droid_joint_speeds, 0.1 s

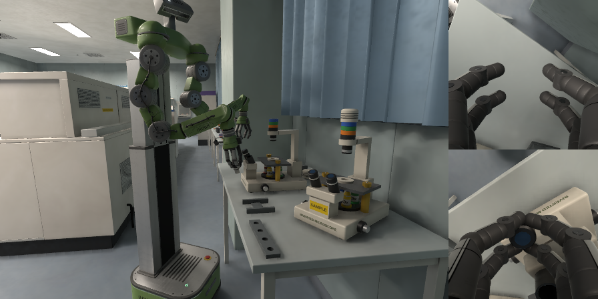R joints -24 -21 32 100 141 123 73, 400 -38 924, 15 14 -98, 0 99 14, 0, tips 21 -4 146, 18 9 146, -18 6 146, -18 -8 146. L joints 61 -20 58 79 112 158 -68, 260 513 992, 0 0 -100, 49 87 0, 42, tips 19 29 146, 18 -29 146, -18 -29 146, -18 29 147. Torso joints 825. Base. Camera 777 -1090 1195, -38 91 -17, 92 38 -2

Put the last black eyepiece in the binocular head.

[0.00, -0.05, 0.16, 0.56, -0.12, 0.12, 1.25, 1.00, 0.000, 0.000, 0.000, 0.000, 0.000, 0.000, 0.000, 0.000, 0.000, 0.000, 0.000, 0.000, -0.01, 0.02, -0.02, -0.01, 0.00, -0.01, 0.02, 0.67, 0.000, 0.000, 0.000, 0.000, 0.000, 0.000, 0.000, 0.000, 0.000, 0.000, 0.000, 0.000, 0.000, 0.000, 0.000, 0.00]
